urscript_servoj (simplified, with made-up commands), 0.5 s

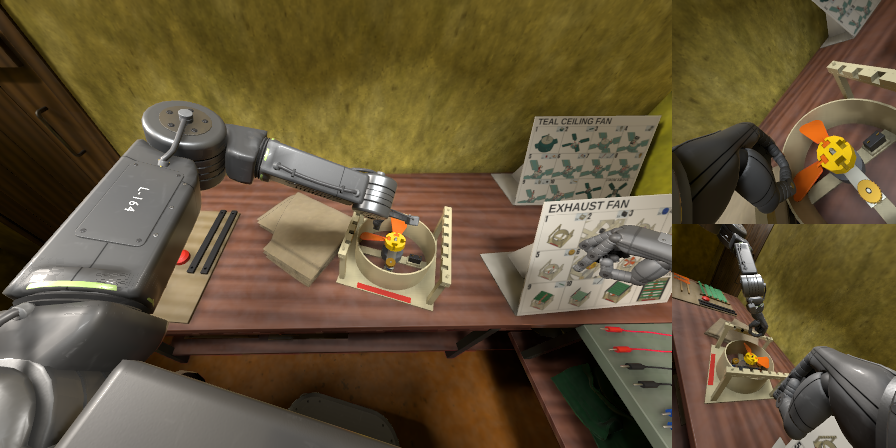R joints 5 120 -24 118 -4 34 103, 418 -318 1083, 9 29 -95, 67 69 27, 0, tips 18 37 68, 14 40 105, 5 37 63, -9 34 55, -19 32 50. L joints 98 20 -113 102 53 -65 93, 544 11 955, 0 0 -100, -100 5 0, 0, tips 15 -34 90, 16 -42 91, 6 -38 53, -8 -36 47, -18 -35 43. Torso joints 747. Base. Head 14 49. Camera 129 17 1415, 64 16 -75, 24 -97 0
right: servoj([0.0928, 2.0963, -0.4244, 2.0546, -0.0668, 0.5912, 1.7898])
right: rq_move(255)
right: set_thumb([0.018, 0.037, 0.068])
right: set_index([0.014, 0.040, 0.105])
right: set_middle([0.005, 0.037, 0.063])
right: set_ring([-0.009, 0.034, 0.055])
right: set_little([-0.019, 0.032, 0.050])
left: servoj([1.7115, 0.3523, -1.9754, 1.7736, 0.9308, -1.1341, 1.6212])
left: rq_move(255)
left: set_thumb([0.015, -0.034, 0.090])
left: set_index([0.016, -0.042, 0.091])
left: set_middle([0.006, -0.038, 0.053])
left: set_ring([-0.008, -0.036, 0.047])
left: set_little([-0.018, -0.035, 0.043])
set_torso([0.747])
set_base([0.000, 0.000, 0.0000])
set_head([0.2470, 0.8500])

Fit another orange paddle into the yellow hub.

right: servoj([0.0939, 2.0983, -0.4237, 2.0537, -0.0656, 0.5936, 1.7908])
right: set_ring([-0.008, 0.034, 0.056])
right: set_little([-0.019, 0.032, 0.051])
left: servoj([1.7539, 0.3975, -1.9637, 1.8291, 0.9650, -1.1522, 1.6026])
left: set_thumb([0.015, -0.035, 0.089])
left: set_index([0.017, -0.041, 0.090])
left: set_middle([0.006, -0.037, 0.057])
left: set_ring([-0.008, -0.035, 0.050])
left: set_little([-0.017, -0.034, 0.046])
